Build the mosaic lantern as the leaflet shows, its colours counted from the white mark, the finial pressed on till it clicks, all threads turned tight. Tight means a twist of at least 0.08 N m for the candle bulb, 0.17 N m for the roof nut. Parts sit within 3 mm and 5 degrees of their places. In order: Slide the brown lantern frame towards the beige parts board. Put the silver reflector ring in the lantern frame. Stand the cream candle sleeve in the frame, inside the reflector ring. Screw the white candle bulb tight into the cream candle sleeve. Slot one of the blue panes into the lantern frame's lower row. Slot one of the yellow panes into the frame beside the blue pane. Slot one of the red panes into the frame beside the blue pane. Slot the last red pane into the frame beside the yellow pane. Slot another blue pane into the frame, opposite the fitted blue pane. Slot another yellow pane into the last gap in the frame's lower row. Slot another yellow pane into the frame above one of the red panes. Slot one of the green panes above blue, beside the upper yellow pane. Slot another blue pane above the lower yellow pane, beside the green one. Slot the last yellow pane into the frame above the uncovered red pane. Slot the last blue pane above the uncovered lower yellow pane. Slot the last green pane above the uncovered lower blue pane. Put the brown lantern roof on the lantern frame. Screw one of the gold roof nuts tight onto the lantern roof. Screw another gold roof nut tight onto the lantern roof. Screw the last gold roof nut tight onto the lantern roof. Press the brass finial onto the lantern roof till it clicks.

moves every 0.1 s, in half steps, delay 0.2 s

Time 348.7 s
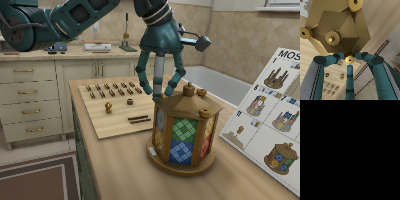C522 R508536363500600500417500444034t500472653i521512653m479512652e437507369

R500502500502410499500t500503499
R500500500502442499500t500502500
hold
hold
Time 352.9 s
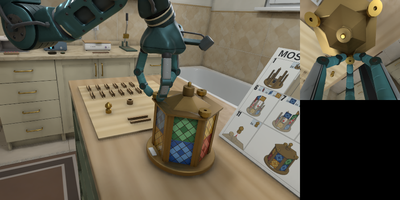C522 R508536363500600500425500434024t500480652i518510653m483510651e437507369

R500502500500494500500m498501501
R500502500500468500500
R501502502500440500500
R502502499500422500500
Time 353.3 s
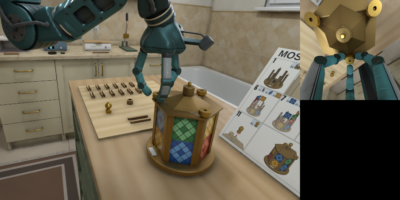C522 R508536363500600500428500431032t500476652i521512653m479512652e438506368

R502502499500424500500
R501502497500452500500
R500502500
R498502501501498502500
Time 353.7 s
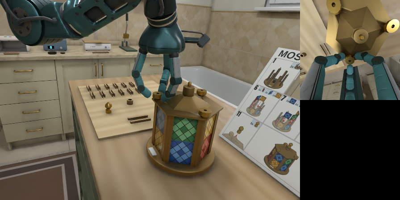C522 R508536363501600500470500404031t500476652i521512653m479512652e444503366

hold
hold
R502504499500502500500t500503500i497498500m502499500
R502508499t500505500i495497500m504498500
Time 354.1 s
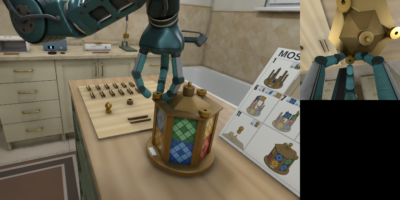C522 R508536363500600500473500404031t500476652i521512653m479512652e444503365

R500506500500504500500t500505500
Rt500505500i495497500m504498500
R500502500500504500500t500501500i495497500m504498500
Ri499500500
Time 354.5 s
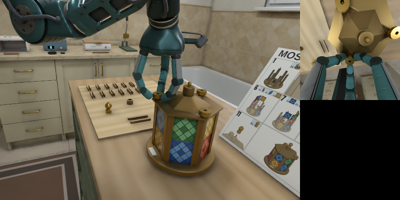C522 R508537363500600500472500404023t500480653i517510653m482510652e444503366

R500504500500502500500t500506498i493496497m505497498
R500504500500504500500t500517492i481489488m517490490
R500502500500514500500t500521489i475486483m523487485
R498502501500526500500i476486484
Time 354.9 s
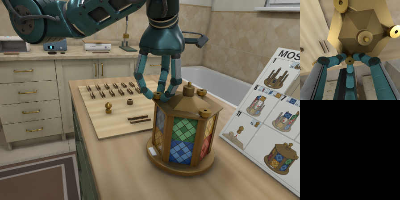C522 R508537363500600500470500405020t500482653i515509653m484509652e444503366

R497502499500532500500t500520489i476486483m524486484
R497500499500532500500t500521488i473484481m527484481
R498502501500532500500t500524486i471483478m529483478
R498502501500532500500t500526485i470483477m530482477
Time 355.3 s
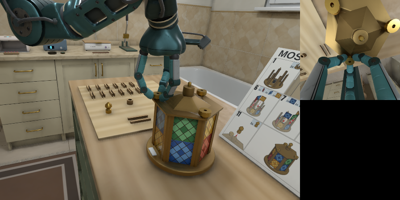C522 R508537363500600500454500411017t500483652i514508652m484509652e441505367

R501500502499532498500m529483478
R501502502499530498500i471483478m528483479
R503502501500520500500
hold
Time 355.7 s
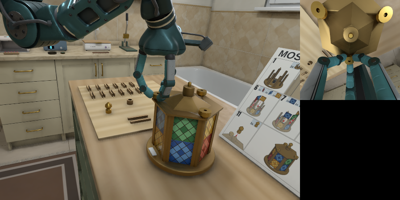C522 R507537363500600500436500423017t500482652i513508652m486508651e438506368

hold
R503502501500508500500
R503502501500512500500
R503502501499510498500
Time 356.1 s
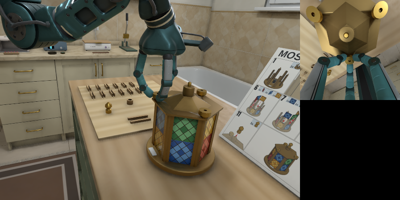C522 R507537363500600500432500427017t500482652i514508652m486508651e438507368

Ri470481477m527483479
hold
hold
R503502497500508500500
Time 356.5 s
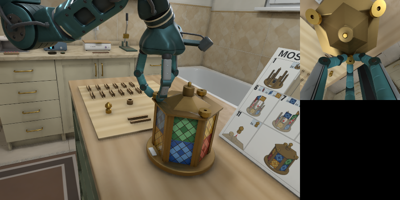C522 R508537363501600500428500431017t500484652i515509652m486508651e437507369

R503502497500512500500i469481476m527483480
R501502497500510500500i469481476m527483480
Ri469480476
hold
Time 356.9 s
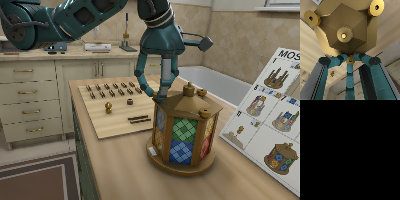C522 R508537363500600500425500434017t500484652i515509652m486508651e436507369

hold
R500500496t500513493i482489490m515491491
Rt500501500i499500500m501500500
R500498496t500499500i501500500m499500500
Rt500499500i501501500m499501500
Rt500499499i501501499m499501499
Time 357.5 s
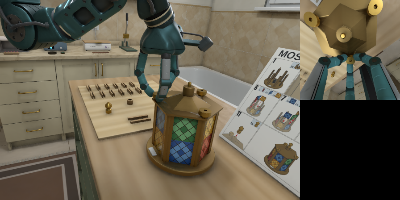C522 R508536363500600500424500435019t500483652i517510653m485509652e436507369

Rt500499499i502501499m499501499
Rt500495499i504502500m496502500
Rt500495500m495503501
R500502500500494500500
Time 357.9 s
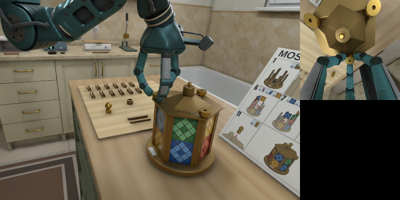C522 R508536363500600500424500435024t500480652i518511652m483510651e436507369

R501502502500466500500t500499500m499501501
R501502502500436500500
R503502501500420500500
R502502499501424502500
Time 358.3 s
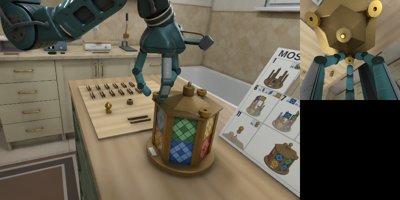C522 R508536363500600500435500424032t500476652i521512653m479512652e439506367

R500502500501450502500
R500502500
hold
hold
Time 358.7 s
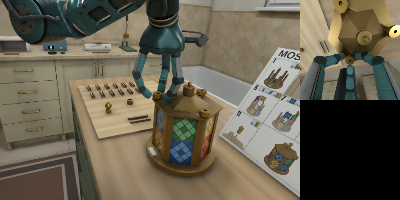C522 R508536363500600500473500404032t500476652i521512653m479512652e444503365

R500504500500502500500t500504501i496497500m504498500
R502506499
R499506498500504500500t500504500i495497500m504497500
R500504500t500506500i495497500m505497500
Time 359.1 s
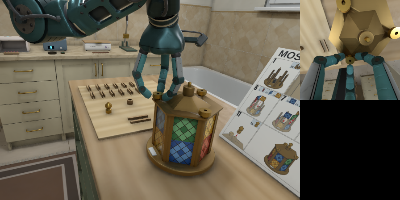C522 R508536363500600500473500404028t500477653i520511653m481511653e444503365

R500504500500504500500t500506500i495497500
Rt500501499i499499499m501499499
R500502500500504500500t500510494i487492492m514492492
R500504500500504500500t500519489i476486483m524486483
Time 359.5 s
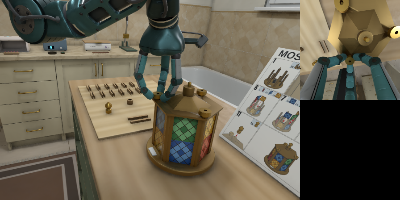C522 R508537363500600500471500404021t500482654i516509653m483510653e444503366

R500502500500514500500
R500500500500524500500t500517491i478487486m523487485
R498500501500530500500t500519490i475486484m526485483
R498500501500532500500t500522488i473484481m529484480
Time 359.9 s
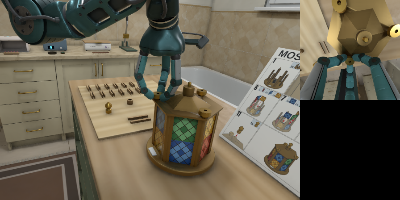C522 R508537363500600500464500407018t500483652i514508652m485509652e442504366

R498500501500532500500t500524486i470483478m531482477
R499500503499532498500
R502500504499532498500i471484478
R503500503500530500500t500526485i472484479m529483479
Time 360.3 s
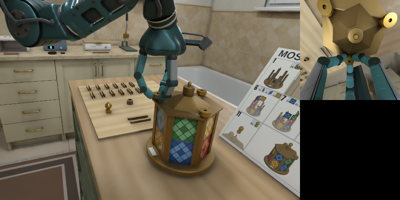C522 R508537363500600500445500417017t500481652i513508651m486508651e439506367

R503502503500520500500
hold
hold
R505502502500508500500
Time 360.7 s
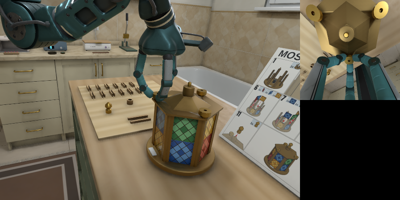C522 R507537363500600500432500426017t500481652i513508651m487508651e438506368

R505502502500514500500
Ri472483479m528483479
R505502502499506498500
hold
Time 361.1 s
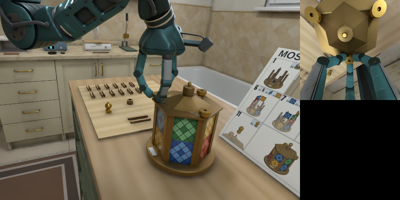C522 R507537363500600500429500430017t500481652i514508651m486508652e437507368

Rt500526485i471482478m528482478
Rt500520490i477486485m522486485
R504500498t500507497i491495496m508495496
Rt500499500i499500500m499500500
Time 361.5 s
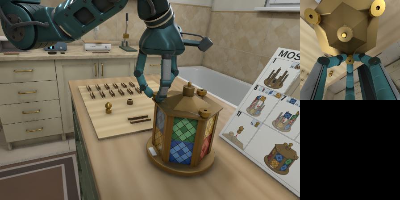C522 R507537363500600500428500431017t500482652i515509652m486508652e437507369

R504498498t500498500i501500500
Rt500498500m499501500
Rt500498499i501501499m499500499
Rt500496499i503502499m498501499
Rt500497500
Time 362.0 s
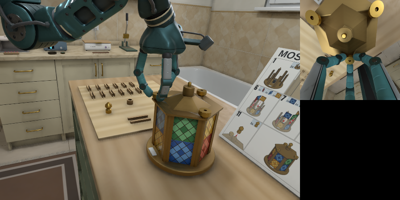C522 R508536363500600500428500431023t500479652i516509652m483510653e437507369

Rt500499500i502501500
R500498500t500498501i504502501m496502500
R499476503t500496501i506503501m494503501
R496452506t500495501
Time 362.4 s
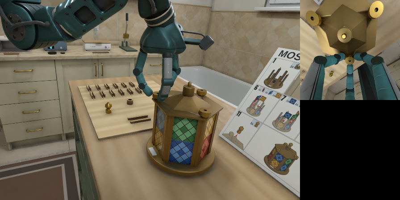C522 R508536363500600500428500431028t500476652i519511652m481511652e437507369

R476454527500496500500
R454474551501494502500t500498500i502501500m498501500
R433506575501492502500
R424530588500490500500
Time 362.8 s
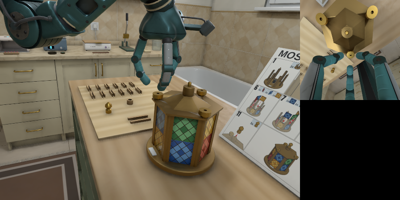C522 R505528366501600500429501430039t500472653i524514653m476514652e437507370

R419546592500488500500
R421550591501488502500
R424554588501490502500
R427558584501490502500
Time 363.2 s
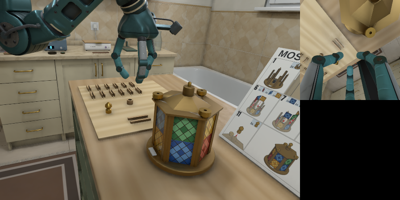C522 R489534384501600500434500425041t500471653i525514652m475514652e420513378

R431566580500490500500
R438570571502492499500
R455570549502494499500
R475564528
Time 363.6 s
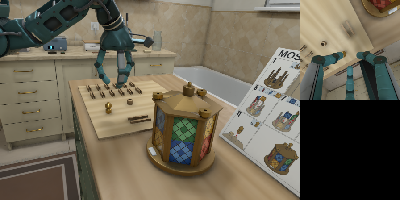C522 R475546401500600499439499420041t500471653i525514652m475514652e402515380

R492550512
R499532503
hold
R500506500
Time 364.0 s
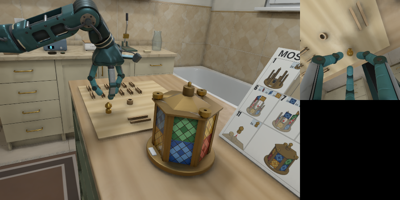C522 R470557407500600500441500419041t500471653i525514652m475514652e396515378

hold
hold
hold
R500518500501498502500
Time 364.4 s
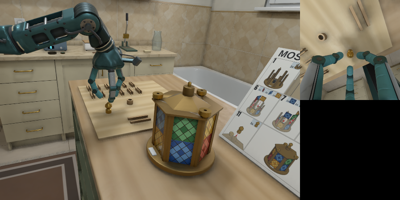C522 R470558407500600500441500419041t500471653i525514652m475514652e396515378

R498536501
R497546499
R497546499
R500538500
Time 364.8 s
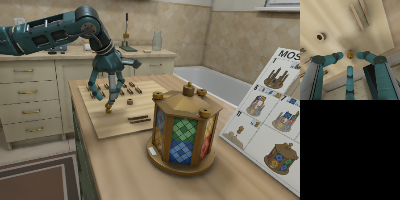C522 R470562407499600500442500419041t500471653i525514652m475514652e395515378

R500526500
R500514500
R500506500
hold
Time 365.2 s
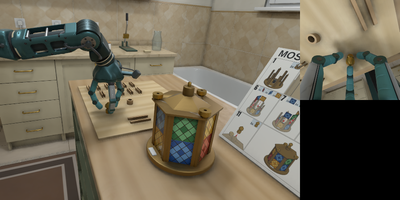C522 R469569407499600500442500419041t500471653i525514652m475514652e395515378

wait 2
Rt500505500i496497500m504498500
hold
Rt500505500m504498500
Rt500505500i496497500m504498500
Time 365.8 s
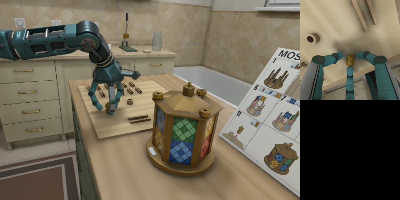C522 R469569407500600500442500419037t500473653i523513653m477514652e395515378

Rt500505500i496497500m504498500
Rt500505500i496497500m504498500
Rt500505500i495497500m504498500
Rt500505500i495497500m504498500
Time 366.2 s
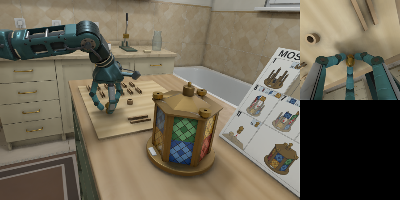C522 R469569407500600500442500419026t500480653i518511653m481511652e395515378

Rt500505500i495497500m504498500
Rt500505500i495497500m504498500
Rt500501500i500500499m504497500
Rt500502499i497498498m502499499
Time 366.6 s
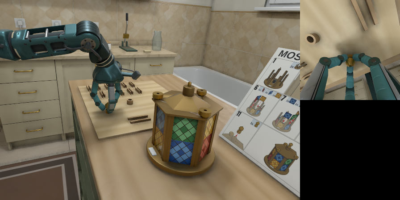C522 R469569407500600500442500419016t500485653i514508653m485509653e395515378

Rt500510495i487493493m511494494
Rt500518491i478487487m519489487
Rt500516491i480488487
Rt500515492i481489488
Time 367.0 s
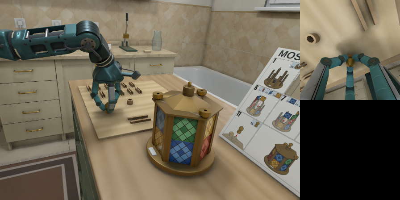C522 R469569407500600500442500419012t500487652i512507652m487508652e395515378

R502486499m518490489
R504458498
R520432485
R542416465500502500500
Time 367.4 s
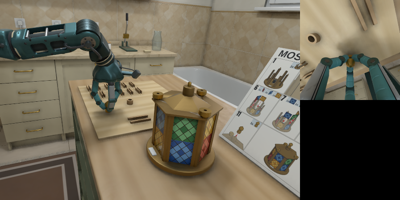C522 R470565407500600500442500419011t500488652i512507652m487507652e395515378

R563412448t500515492i480488487m519489488
R574416437498504501500t500517490i477487485m521488486
R580422432t500519489i475486483m524487484
R584426431498504501500t500520488i474485481m525486482
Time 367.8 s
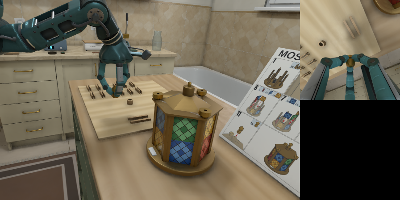C522 R481547397500600500440501420011t500488652i512507652m487507652e409515380

R584430431500504500500t500517490i477487484m522488485
R583430429500504500500t500514493i481489488m518490489
R585432428
R585432428498504501500m518490489
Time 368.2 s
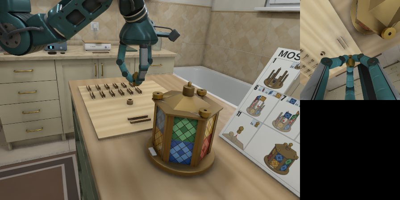C522 R498532383500600501438500421010t500488652i512507652m487507652e431510376

R585436428m518490489
R585442428500504500500
R577460436500504500500
R563488448t500516491i479488486m520489487
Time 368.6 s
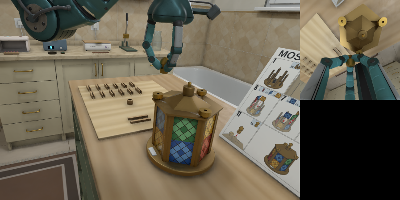C522 R515519368499600500436500423011t500487652i512507652m487507652e451498367

R542514465499502498500t500518490i476486484m523487485
R519528483t500520488i474485481m525486482
R505528496
R499520503t500517490i477487484m522488485
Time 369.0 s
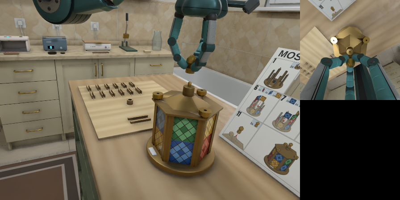C522 R525519360499600501435500424010t500488652i512507652m488507652e458492363

R499510503t500514493i481489488m518490489
Rm518490489
Rm518490489
Rm518490489
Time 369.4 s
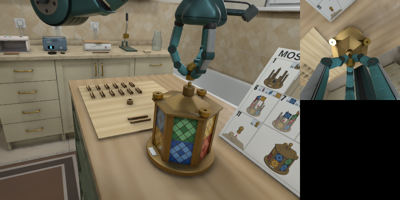C522 R525521360500600500435500424011t500488652i512507652m487507652e456493363

hold
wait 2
R499506503501500497500
R498510505
R498512505
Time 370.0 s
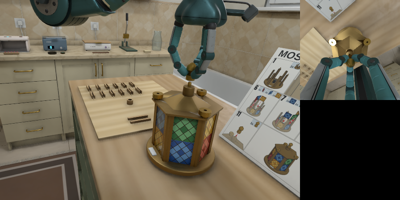C522 R525521360500600500435500424011t500488652i512507652m487507652e456494363

R499512503
R500514500
R500516500
R500518500t500516491i479488486m521489487
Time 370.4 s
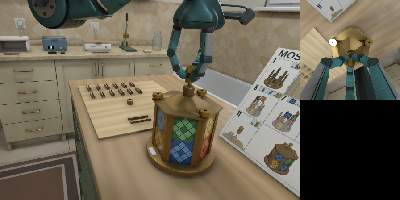C522 R525523361501600501435501424011t500488652i512507652m487507652e455495364

Rt500518490i476487484m523488485
Rt500520488i474485482m525486482
Rm525486482
R500516500m525487483
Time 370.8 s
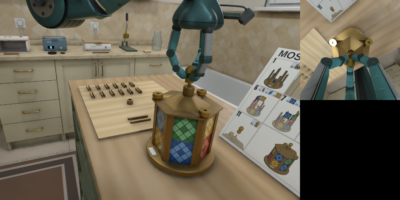C522 R525523361502600500435502424010t500488652i512507652m488507651e455495364

R500508500t500519489m525487483
R500500500
R500496500
R500492500t500517491i477487485m522488486
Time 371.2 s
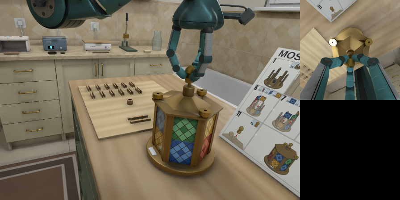C522 R525523361501600500435501424010t500488652i512507652m488507651e455495364

Rt500513493i481490488m518491489
Rm518491489
Rm518491489
Rm518491489
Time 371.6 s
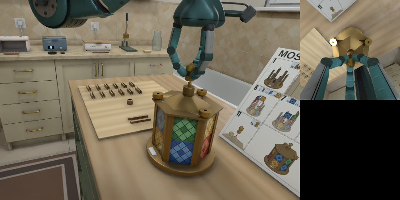C522 R524522361501600501435501424010t500488652i512507652m487507652e456494364

hold
hold
hold
hold
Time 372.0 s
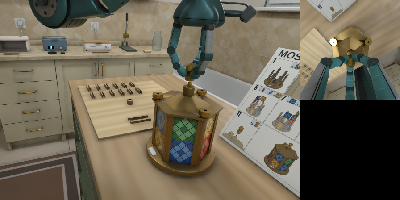C522 R525522361501600501435501424011t500488652i512507652m487507652e456494364

hold
R500504500500498496500m518491489
R500506500500498494500m518491489
R498510501m518491489
R498512501m518491489
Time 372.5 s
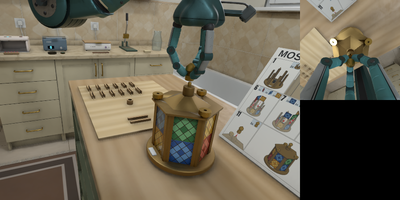C522 R525522361503600501436502423011t500488652i512507652m487507652e454495364

R498514501m518491489
R500516500m518491489
Rt500516492i479488487m521489487
R500516500t500518490i477487484m523488484
